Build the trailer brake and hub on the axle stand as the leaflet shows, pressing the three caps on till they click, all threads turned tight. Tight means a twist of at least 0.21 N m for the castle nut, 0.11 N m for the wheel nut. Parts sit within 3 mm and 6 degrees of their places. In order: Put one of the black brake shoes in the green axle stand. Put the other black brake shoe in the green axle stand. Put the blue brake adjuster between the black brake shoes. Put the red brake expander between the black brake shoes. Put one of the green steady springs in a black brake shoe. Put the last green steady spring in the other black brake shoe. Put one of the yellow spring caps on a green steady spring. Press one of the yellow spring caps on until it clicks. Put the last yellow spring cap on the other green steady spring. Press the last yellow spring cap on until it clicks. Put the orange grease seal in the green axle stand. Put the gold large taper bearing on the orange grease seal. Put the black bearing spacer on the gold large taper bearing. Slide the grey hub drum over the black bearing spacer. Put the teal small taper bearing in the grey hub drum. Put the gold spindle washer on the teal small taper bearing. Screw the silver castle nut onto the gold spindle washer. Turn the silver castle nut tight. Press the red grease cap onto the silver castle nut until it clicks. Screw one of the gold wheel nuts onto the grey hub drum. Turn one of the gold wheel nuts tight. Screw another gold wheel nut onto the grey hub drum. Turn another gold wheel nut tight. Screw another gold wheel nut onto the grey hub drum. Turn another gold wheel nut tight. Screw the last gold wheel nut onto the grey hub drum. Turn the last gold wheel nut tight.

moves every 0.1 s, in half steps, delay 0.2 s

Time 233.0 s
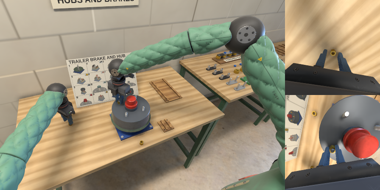C541 R476653409500600500574500433018e588542379 L406679393500600501415500552035e415620266

R501498497500540500500
hold
R501498497
hold
R504496498
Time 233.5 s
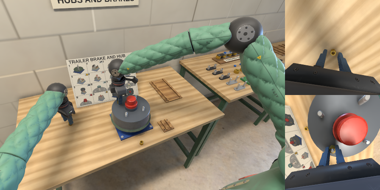C541 R476653409500600500540500408018e590544383 L406679393500600501415500552035e415620266

hold
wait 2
R501498497500458500511e510560574
R501498497500416500500e523586610
R503498501498392501500
R502498499500382500500
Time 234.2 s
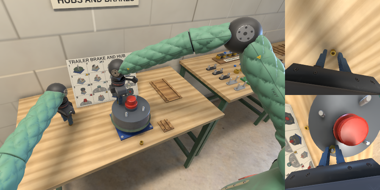C541 R476653409500600500557500418024e594550394 L406679393500600501415500552035e415620266

R500496496500378500500
R503496497500376500500
R504498498500376500500
R503498501500376500500
R502498499498380501500e493562534
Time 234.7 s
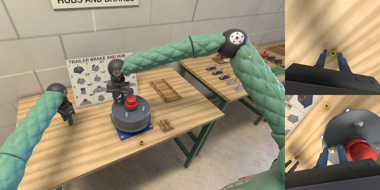C541 R476653409500600500599500512029e599564408 L406679393500600501415500552035e415620266

R504498498498382501500
R503496497501382502500
R504498498501384502500
R504498500500384500500e490554522
R502498499500384500500
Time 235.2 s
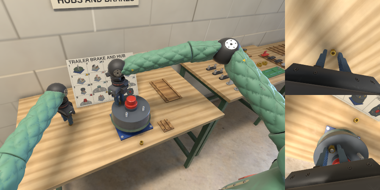C541 R476653409500600500535500594029e602576417 L406679393500600501415500552035e415620266

R501496497500384500500
R504498498500384500500
R504496498500382500500e488546512
R504498498500382500500
R502496499500382500500
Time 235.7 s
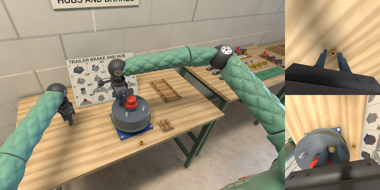C541 R476654409500600500435500576029e602586422 L406680393500600500415500552035e415620266

R502498499500382500500
R502496499498384501500e485538504
R504498498500386500500
R504496498501388502500
R504496498500394500500
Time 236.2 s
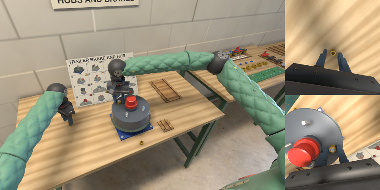C541 R476654409500600499402500480029e602594425 L406680393500600500415500552035e415620266

R502496499500408500471
R501498497500446500500
hold
R504496498
R504496500
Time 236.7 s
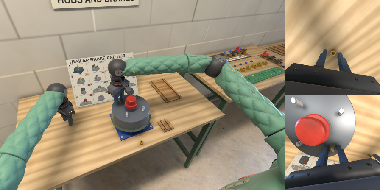C541 R476654409500600499441500419019e602599426 L406680393500600500415500552035e415620266

hold
R504496500500514500500
R504496500500554500500
R504496500500594500500e486484488
R504496500500612500500
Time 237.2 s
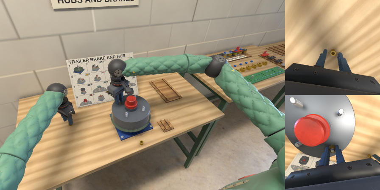C541 R476654409500600499429500429018e602598426 L406680393500600501415500552035e415620266

R504496500500614500500
R504496500500616500500
R504496500500618500500e485478485
R504496500500618500500
R503496501500620500500
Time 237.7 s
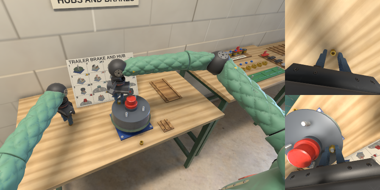C541 R476654409500600499403500524018e603591424 L406680393500600500415500552035e415620266

R503496501499618498500
R503496501500618500500e481474480
R503496501502620499500
R503496501502618499500
R503496501502620499500e478472475
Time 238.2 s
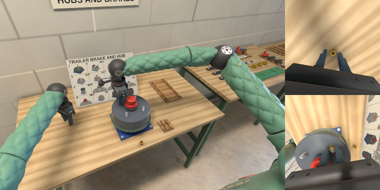C541 R476654409500600499474501597018e602582420 L406679393500600501415500553035e415620266

R503496501500620500500
R503496501500620500500
R503496501499620498500e473470468
R503496501499618498500
R503496501502624499500
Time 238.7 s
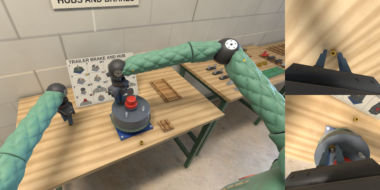C541 R476654409500600499572501569018e601571414 L406680393500600500415500552035e415620266

R503498501502622499500e469466459
R503498503500624500500
R503498503502622499500
R503498503501626497500
R503498503499612498500
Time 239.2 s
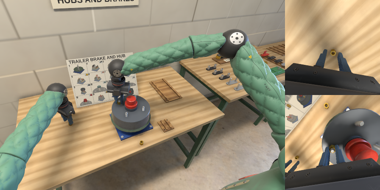C541 R476654409500600499594500467018e598558403 L406679393500600501415500552035e415620266

R503496503502566499500
R505496502502522499500
hold
hold
R504496498500500500500
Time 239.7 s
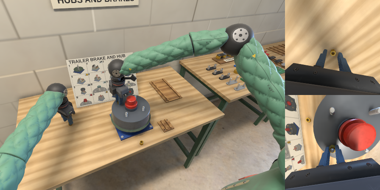C541 R476654409500600499565500424018e596553397 L406680393500600500415500552035e415620266

hold
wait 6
R504496500502468499511
R504496500502432499500
R504496500500402500500
R503498501500388500500
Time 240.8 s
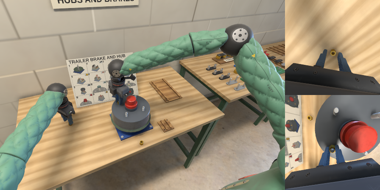C541 R476654409500600500581500442029e597555400 L406679393500600501415500552035e415620266

R503500501500378500500
R502498499500378500500e495564539
R503496497500380500500
R503496497501382502500
R504498498501382502500
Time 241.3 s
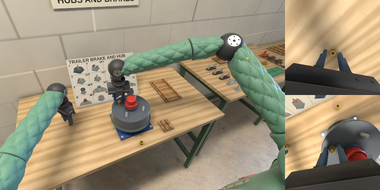C541 R476654409500600499590500543029e600568411 L406680393500600500415500552035e415620266

R502498499500382500500e489558524
R502496499500382500500
R502496499500384500500
R504498498500382500500
R504498498500382500500e487550514
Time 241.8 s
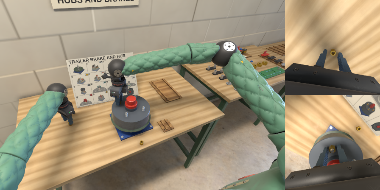C541 R476654409500600500506500600029e602579419 L406680393500600501415500552035e415620266

R504498498500384500500
R503496497500384500500
R502496499500384500500e487544510
R502496499498382501500
R502496499498388501500
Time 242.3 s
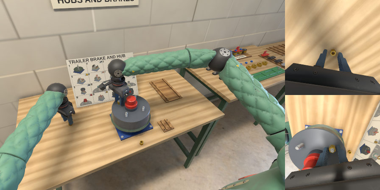C541 R476654409501600500415500553029e602589423 L406679393500600501415500552035e415620266

R504500498501404502500
R504496498501428502471
R504496498500466500500
hold
hold
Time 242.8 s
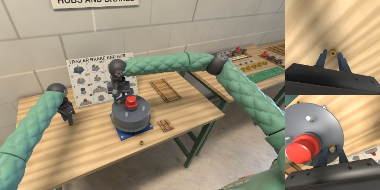C541 R476654409500600499402500482019e603595425 L406680393500600500415500552035e415620266

hold
hold
R504498498500522500500e483500492
R504498498500566500500
R504498498500602500500
R504498498500618500500
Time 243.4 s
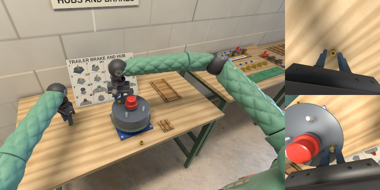C541 R476654409500600499400500501018e603593425 L406679393500600501415500552035e415620266

R502498499500618500500e481478482
R502498499500616500500
R502498499500618500500
R502498499500620500500
R502498499500616500500e480474478
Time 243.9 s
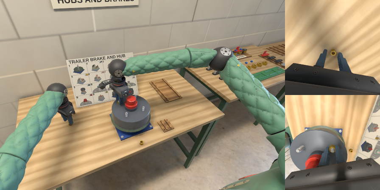C541 R476654409500600500454500589018e603585421 L406679393500600501415500553035e415620266

R500498500500616500500
R500498500500616500500
R500498500500616500500e476472473
R501498502500616500500
R501498502500616500500
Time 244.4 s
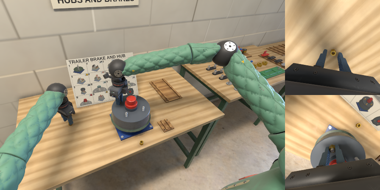C541 R476654409500600500555500583018e601574416 L406679393500600500415500552035e415620266

R501498502500616500500
R501498502500620500500e473468462
R501498502500622500500
R503498501500622500500
R503498503502622499500
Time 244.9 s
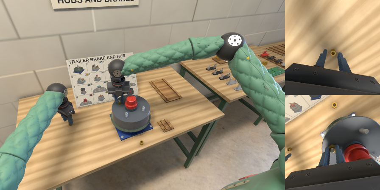C541 R476654409500600499600500490018e599562407 L406680393500600500415500552035e415620266

R503498503501624497500
R505498502499620498500e461470445
R505498502502588499500
R505498502502542499500
hold
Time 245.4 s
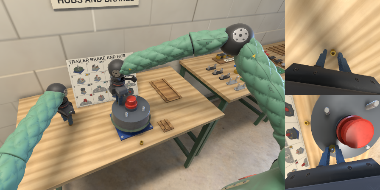C541 R476654409499600499544500410018e594551394 L406680393500600501415500552035e415620266

hold
R504496498500500500500
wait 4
R504496498500500500500
hold
hold
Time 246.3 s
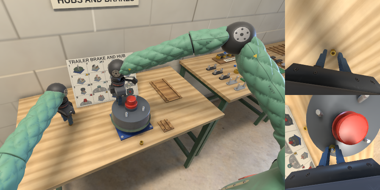C541 R476654409499600499539500408018e594550393 L406679393500600501415500552035e415620266

hold
R504496500502456499511
R504498500502414499500
R504498500500390500500
R504498498500382500500
R502498499500380500500
R501498497500378500500
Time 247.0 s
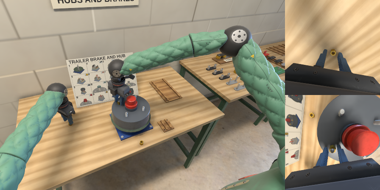C541 R476654409500600500591500458029e598558403 L406679393500600500415500552035e415620266

R504498498500376500500e495564539
R504496498500378500500
R504496498500380500500
R502496499500380500500
R504498498500380500500e490558526
